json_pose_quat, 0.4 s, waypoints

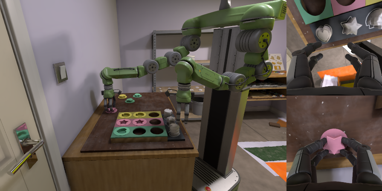R 658 -390 32, 0 0 -100, 61 79 0, 34, tips 18 -25 147, 18 25 147, -18 24 147, -18 -24 147. L 448 98 106, -1 0 -100, -74 -67 1, 66, tips 19 42 147, 18 -41 147, -18 -40 147, -18 41 147. Base. Camera 965 554 456, -50 -80 -33, -84 54 -3
{"right": {"position": [0.658, -0.390, 0.032], "rotation": [0.001, 0.322, 0.947, -0.001], "gripper": 0.034, "thumb": [0.018, -0.025, 0.147], "index": [0.018, 0.025, 0.147], "middle": [-0.018, 0.024, 0.147], "ring": [-0.018, -0.024, 0.147]}, "left": {"position": [0.448, 0.098, 0.106], "rotation": [0.002, 0.914, -0.405, -0.003], "gripper": 0.066, "thumb": [0.019, 0.042, 0.147], "index": [0.018, -0.041, 0.147], "middle": [-0.018, -0.040, 0.147], "ring": [-0.018, 0.041, 0.147]}, "base": [0.000, 0.000, 0.000]}

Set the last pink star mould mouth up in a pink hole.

{"right": {"rotation": [0.001, 0.323, 0.946, -0.001], "gripper": 0.019, "thumb": [0.018, -0.017, 0.144], "index": [0.018, 0.012, 0.143], "middle": [-0.018, 0.012, 0.143], "ring": [-0.018, -0.012, 0.143]}, "left": {"gripper": 0.083, "thumb": [0.019, 0.049, 0.147], "index": [0.018, -0.050, 0.147], "middle": [-0.018, -0.050, 0.147], "ring": [-0.018, 0.050, 0.147]}}
